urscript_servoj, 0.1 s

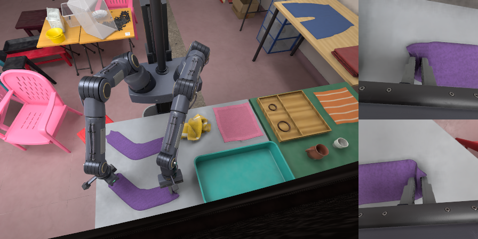R joints 8 59 -23 68 1 48 32, 572 -374 14, 0 0 -100, -78 -62 -1, 12. L joints -29 89 -16 37 -21 43 43, 697 -82 17, 42 2 -91, 5 -100 0, 11. Torso joints 506. Base. Camera 840 -90 951, -50 12 -86, 22 98 1
servoj([0.1340, 1.0347, -0.3993, 1.1814, 0.0195, 0.8403, 0.5586]) # right
rq_move(228) # right
servoj([-0.5078, 1.5542, -0.2727, 0.6417, -0.3659, 0.7577, 0.7513]) # left
rq_move(230) # left
set_torso([0.506])
set_base([0.000, 0.000, 0.0000])

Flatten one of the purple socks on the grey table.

servoj([0.1278, 1.0456, -0.4022, 1.1667, 0.0175, 0.8522, 0.5677]) # right
servoj([-0.5083, 1.5692, -0.2701, 0.6160, -0.3633, 0.7733, 0.7502]) # left
set_base([0.000, 0.000, -0.0001])
